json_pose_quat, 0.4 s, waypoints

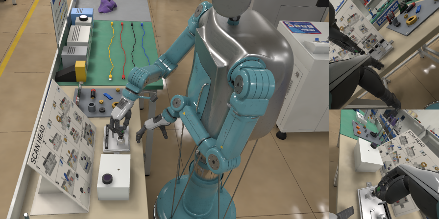R 420 13 904, 0 0 -100, 80 61 0, 14, tips 16 31 124, 24 59 125, 6 61 126. L 282 -16 815, -1 0 -100, -100 0 1, 96, tips 15 12 123, 21 -106 124, 4 -109 125. Base. Camera 478 917 1775, -19 -74 -64, -98 17 9
{"right": {"position": [0.420, 0.013, 0.904], "rotation": [0.000, 0.444, 0.896, 0.000], "gripper": 0.014, "thumb": [0.016, 0.031, 0.124], "index": [0.024, 0.059, 0.125], "middle": [0.006, 0.061, 0.126]}, "left": {"position": [0.282, -0.016, 0.815], "rotation": [0.006, 0.708, -0.706, -0.004], "gripper": 0.096, "thumb": [0.015, 0.012, 0.123], "index": [0.021, -0.106, 0.124], "middle": [0.004, -0.109, 0.125]}, "base": [0.000, 0.000, 0.000]}

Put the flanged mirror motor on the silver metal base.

{"right": {"position": [0.419, 0.013, 0.893], "gripper": 0.000, "thumb": [0.016, 0.045, 0.120], "index": [0.023, 0.053, 0.123], "middle": [0.006, 0.052, 0.122]}, "left": {"position": [0.278, -0.016, 0.807], "rotation": [0.020, 0.706, -0.707, -0.019], "gripper": 0.089, "middle": [0.006, -0.097, 0.127]}}
